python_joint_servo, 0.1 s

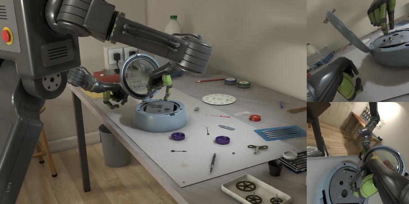R joints 57 46 -70 86 110 -69 -77, 437 -152 106, -3 10 -99, -24 96 11, 27, tips 15 17 125, 15 76 126, 6 43 75, -10 40 66, -21 39 60. L joints 46 40 -95 109 -14 -46 96, 433 43 26, 22 -29 -93, -91 29 -31, 3, tips 17 -34 107, 18 -60 107, 6 -43 74, -10 -40 66, -21 -39 59. Torso joints 447. Base. Camera -620 -997 554, 73 60 -33, 62 -78 -4
right.servo_j([0.990, 0.798, -1.223, 1.510, 1.915, -1.211, -1.335])
right.gripper.move(0.027)
right.move_thumb(0.015, 0.017, 0.125)
right.move_index(0.015, 0.076, 0.126)
right.move_middle(0.006, 0.043, 0.075)
right.move_ring(-0.010, 0.040, 0.066)
right.move_little(-0.021, 0.039, 0.060)
left.servo_j([0.809, 0.701, -1.650, 1.899, -0.238, -0.795, 1.669])
left.gripper.move(0.003)
left.move_thumb(0.017, -0.034, 0.107)
left.move_index(0.018, -0.060, 0.107)
left.move_middle(0.006, -0.043, 0.074)
left.move_ring(-0.010, -0.040, 0.066)
left.move_little(-0.021, -0.039, 0.059)
torso.move(0.447)
base.move(0.000, 0.000, 0.000)

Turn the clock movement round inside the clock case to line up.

right.servo_j([0.978, 0.798, -1.222, 1.500, 1.913, -1.207, -1.350])
right.move_middle(0.006, 0.043, 0.074)
right.move_little(-0.021, 0.039, 0.059)
left.move_middle(0.006, -0.043, 0.073)
